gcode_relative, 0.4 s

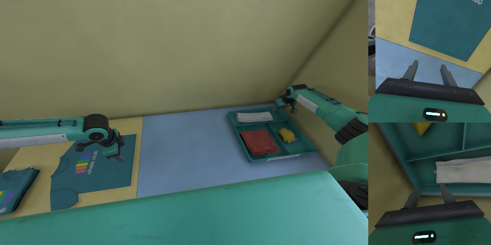R 640 -757 105, 24 -27 -93, 6 96 -26, 55. L 411 248 183, 1 0 -100, 98 17 1, 60. Base. Head -8 52. Camera 129 -12 728, 61 -8 -79, -14 -99 0

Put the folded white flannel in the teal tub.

T1 G91 G1 X-17.6 Y37.5 Z39.6 A5.1 B3.6 C1.0 S71.0
